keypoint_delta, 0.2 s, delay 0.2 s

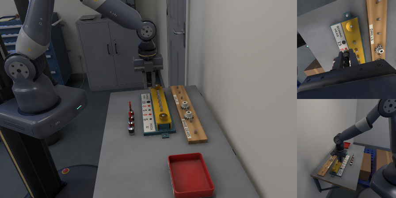R -23 401 805, -1 100 0, 100 1 7, 20. Base. Camera 502, -3 50 87, 100 7 0

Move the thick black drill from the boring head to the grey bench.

R435557469519501501479501498 B500500500
